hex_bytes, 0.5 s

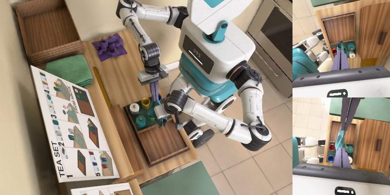R 67 974 552, 12 95 -29, -92 0 -38, 2. L 106 975 458, -9 97 23, -93 1 -38, 3. Base. Camera 1230, 2 87 49, 100 -3 0

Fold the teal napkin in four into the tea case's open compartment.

9D56FD9408077F97E8FFFA326F38207F37FD7E6FFF800800800
